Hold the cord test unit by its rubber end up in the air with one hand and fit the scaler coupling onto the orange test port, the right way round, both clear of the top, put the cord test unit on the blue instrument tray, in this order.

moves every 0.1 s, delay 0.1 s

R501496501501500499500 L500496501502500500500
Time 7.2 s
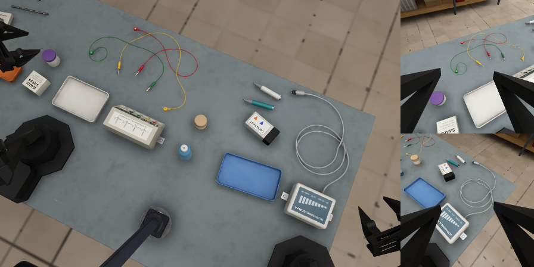C574 R603708264479565573594495532066 L379709378564561547558502419066

R503496502499499499500 L502493504503502500500
R506496504497497499500 L505490508505505501500
R511497508492494498500 L511487515508509502500
R517499512488491497500 L517483520512514503500
R521501517485488496500 L522481524514517503500
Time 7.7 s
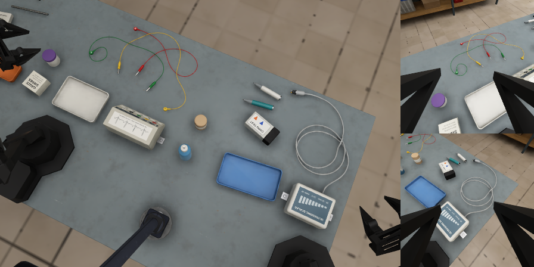C574 R604708265477568570594496535066 L380709379565561546555504416066

R524503522483486495500 L525480527515519503500
R526505527482486493500 L528480528516519502500
R526507532482486491500 L531481527517519502500
R525509536483486490500 L534482526517519501500
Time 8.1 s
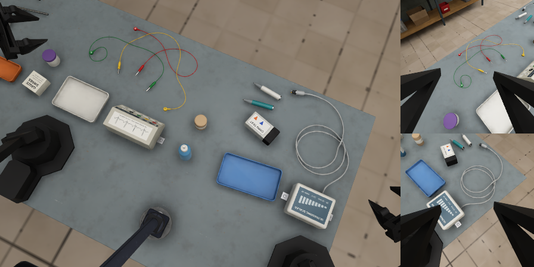C574 R611711271470580552588502548066 L387705387571558540537518409066

R523510541484486489500 L537483526517519501500
R520511545485486487500 L540484525517519501500
R517513550486486486500 L543485523517519501500
R513514554487486485500 L547486521517519500500
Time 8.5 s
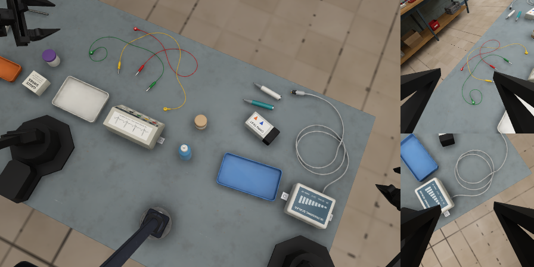C574 R618715282472591530580504560066 L398702394578553533516534407066

R509516558488486484500 L549487520517519499500
R504517561489486483500 L552488518517519499500
R499518563490486482500 L555489516517519498500
R493518565492486481500 L558490513518519498500
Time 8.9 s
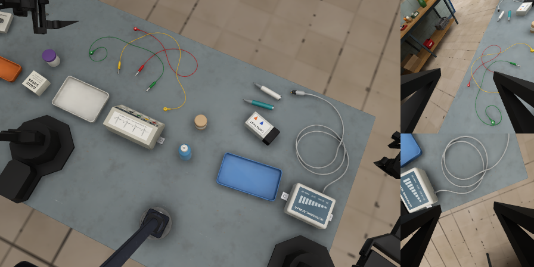C574 R621723299483598511570504571066 L412701400584549524496549413066

R488518566494486481500 L560492510518519497500
R483517566496486481500 L562493506517518497500
R478518565497486481492 L564495502517518496500
R472517563498486481500 L566496498517518496500
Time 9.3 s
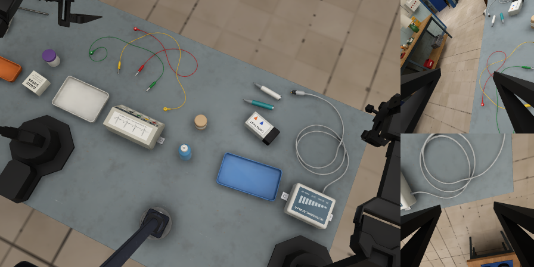C574 R619730316499600500560500580066 L428701404588546515481562424066

R467517561500487481486 L569496494517518495500
R462516558501487482500 L571497491517518495500
R459515556503487482492 L572498487517518494500
R456515553504487483500 L571500483517517494500
